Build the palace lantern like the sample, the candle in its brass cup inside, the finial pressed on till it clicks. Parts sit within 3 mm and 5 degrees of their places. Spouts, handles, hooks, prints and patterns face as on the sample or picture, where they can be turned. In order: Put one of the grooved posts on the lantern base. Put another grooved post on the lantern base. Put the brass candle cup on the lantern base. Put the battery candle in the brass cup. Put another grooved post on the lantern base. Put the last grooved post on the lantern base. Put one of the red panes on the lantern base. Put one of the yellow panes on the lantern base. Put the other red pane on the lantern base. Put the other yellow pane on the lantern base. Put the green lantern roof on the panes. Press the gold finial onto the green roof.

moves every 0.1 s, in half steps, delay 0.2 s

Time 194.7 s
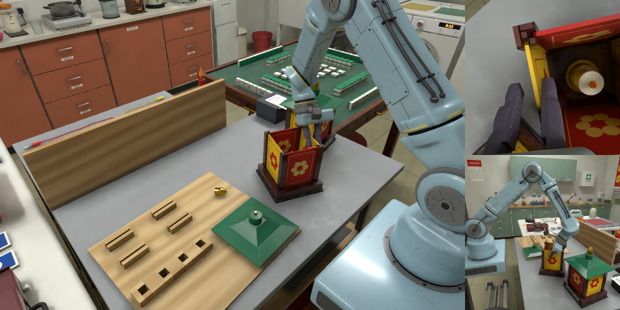C537 R554633439515587452405499469020e555526413

R492488497
R494480498
R497462500
R497438500
R486428482502496501500
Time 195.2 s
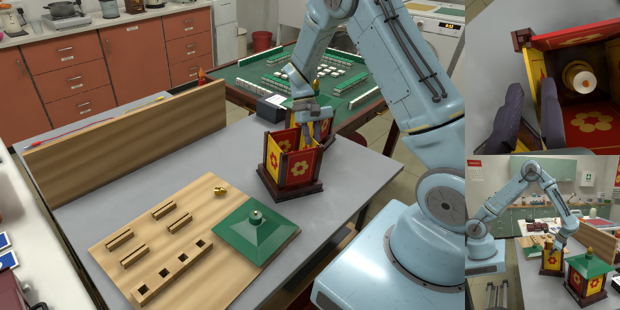C537 R553630438515587452405499469020e555525411

R467432457505488503500
R450452433509480504500
R442476420512474504500
R436492413513472506528
R435498415511472508500
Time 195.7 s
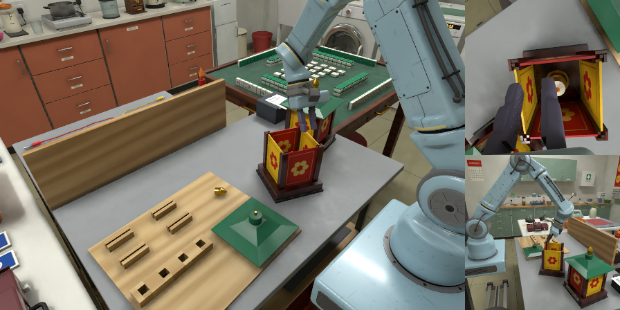C537 R545614428517589459409499459020e557513397

R435500412511470508500e483478431
R434504414511470508500
R434510414513472509500
R435518415512472511500
R437530416509472511500
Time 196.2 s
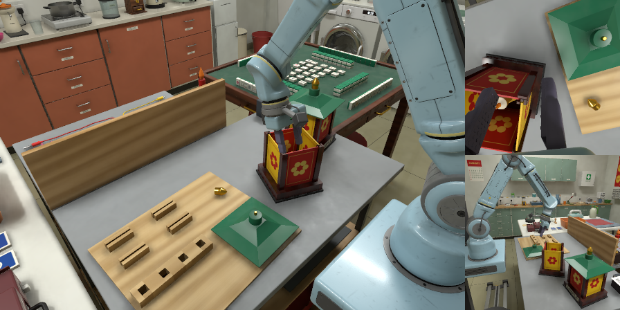C537 R529614406520594473422499437048e553506379

R439546423509472511500
R449564437509472511500
R460578449507474510500
R474578467506480509500
R484572481504484508500
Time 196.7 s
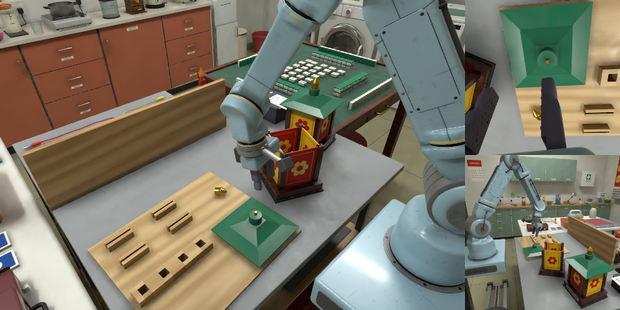C537 R512627384516598489443499418048e544508369

R495552494504492505500
R498536499500496503500
R500518500
hold
R500500500
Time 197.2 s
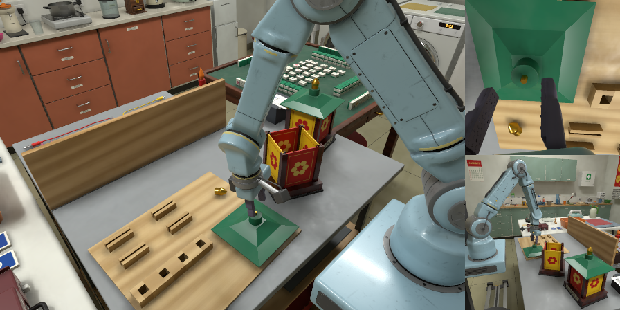C537 R509642380512599493452499412048e533517370

hold
hold
R500510503
R499522504
R501536506
R501544506
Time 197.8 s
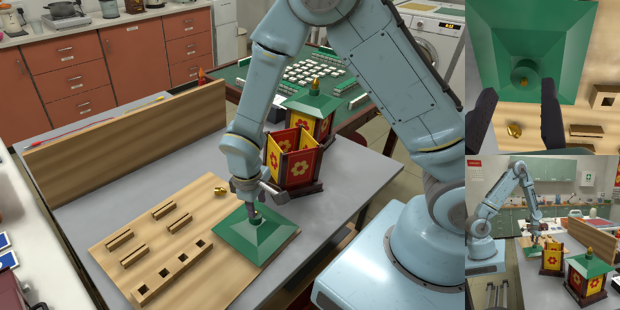C537 R509644381512599493452499412048e532518371

R502536504
R500524503502500501460
R502512501502500501460
R502506501500500500460
R500502503500500500465
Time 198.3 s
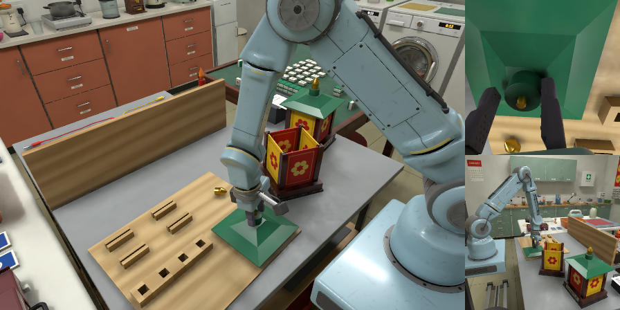C537 R509652382512599493452500412041e526524375

hold
hold
hold
hold
R500490500
R500476500
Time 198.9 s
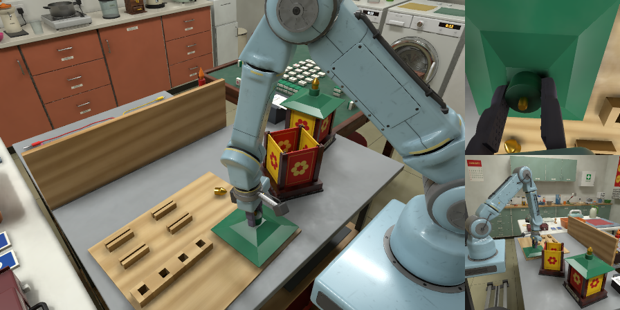C537 R510653382512599493452500412033e526525375

R502452501500502500500
R502428504500506500500
R503408507500510500500
R506398509500514500500
R510396517500516500500
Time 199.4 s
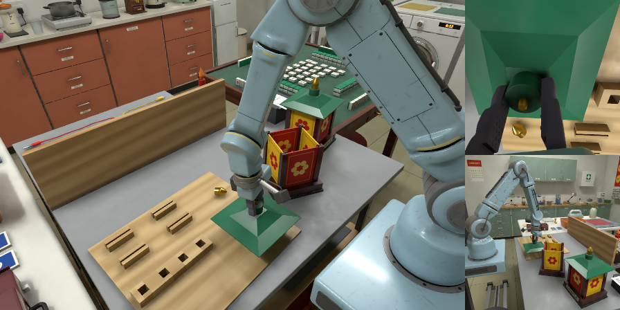C537 R510641383511599493449499414033e532518372

R515398528500518500500
R520402541500518500500
R526414550498518499500
R533430565498518499500
R539444579500518500500
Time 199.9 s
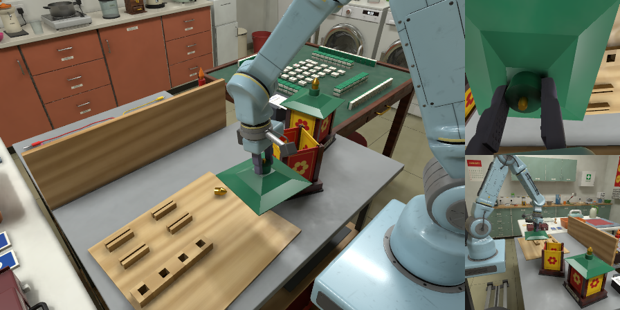C537 R514613390510599491436499423033e553503366

R545466586500516500500
R547484590501516498500
R549496596501518498500
R548502595502518501500
R545508588502516501500
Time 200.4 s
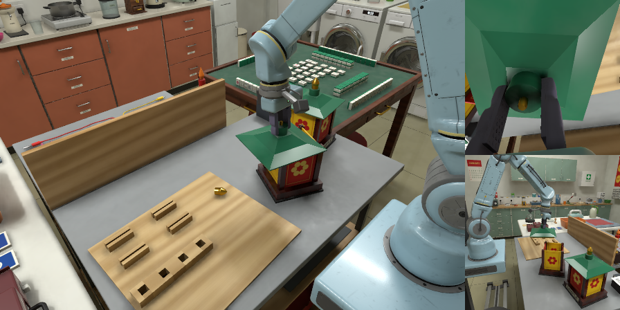C537 R525603412508599489425499434033e562500371

R543514582500514500500
R535524564500512500500
R523530543
R513528524501502498500
R504520508501502498500
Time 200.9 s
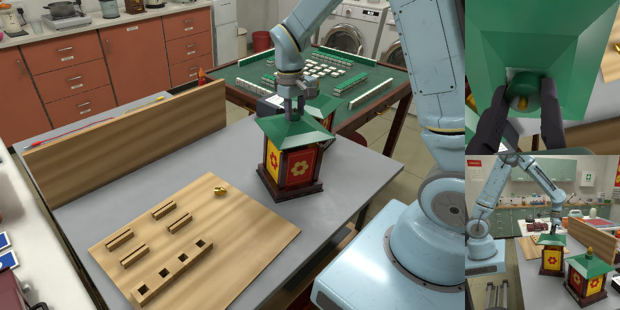C537 R536607433506599488417498445033e562504383

R500510500
hold
hold
hold
R500506500
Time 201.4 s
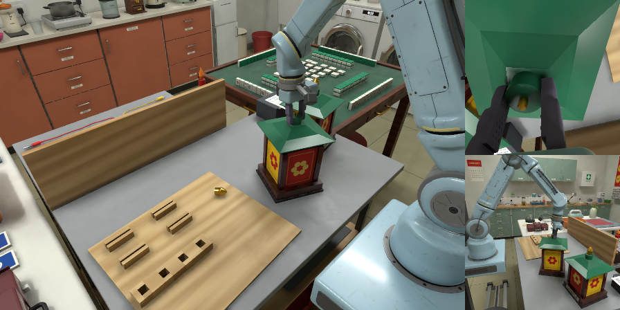C537 R537611435506599489416499446033e560506387

R500514500e488506504
R500518500
R498516499
R500514500
R500512500
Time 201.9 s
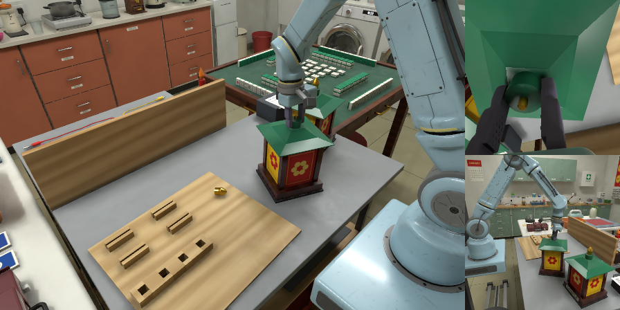C537 R537614435507599489416499445033e558507387

R500506500
hold
hold
R500500500
R500502500
hold
hold
R500498500
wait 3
R500500500500500500515
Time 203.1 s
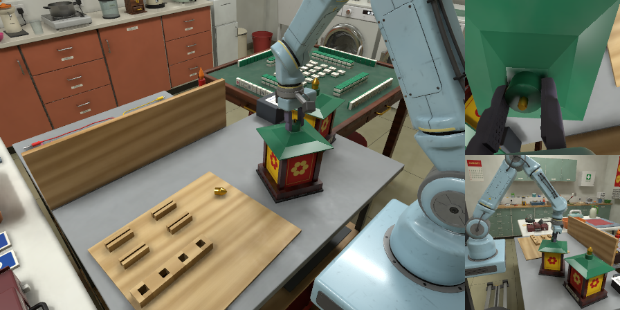C537 R537616435507599489416499446033e557508389

hold
hold
hold
hold
R497498498
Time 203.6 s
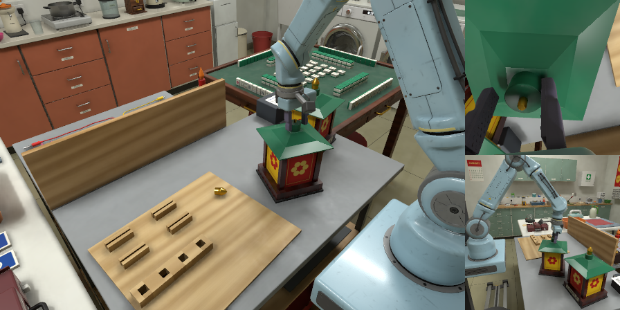C537 R537616435507599489416499445048e557508389

R493494495
R495484497
R497466498
R492444497
R473434490502494501500
R440444477505486503500
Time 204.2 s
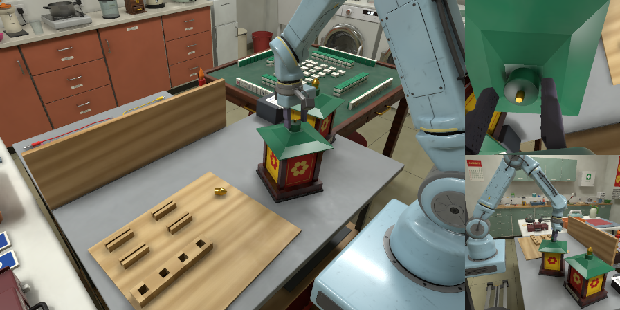C537 R536612434507599489416499446048e558507386

R413464468507478505500
R396482463507474507500
R393498464509474509490
R396512463509474509500
R404530466507472507500
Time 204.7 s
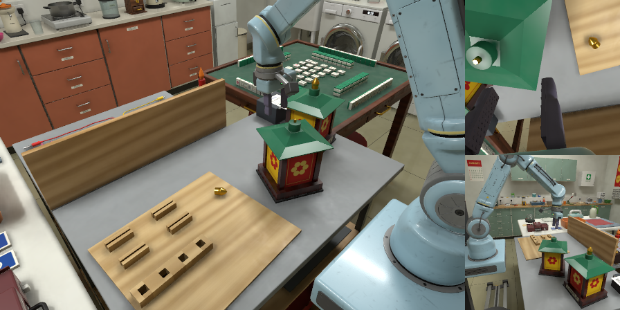C537 R519600428504600494425499434048e558504378

R414556469506472509500
R429578476507474510500
R447594482506474512500
R460602487506472512500
R471608492505472511500
